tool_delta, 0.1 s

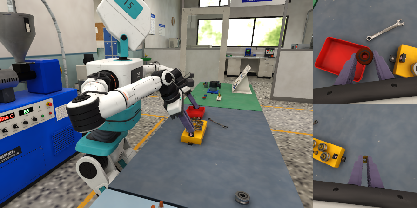R 142 337 797, 48 84 25, -11 34 -93, 12. L 264 399 1328, 55 83 5, 9 0 -100, 43. Base. Camera 497, 0 28 96, 100 0 0

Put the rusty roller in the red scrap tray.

R500500500500500500488 L503453515506501490490 B500500500
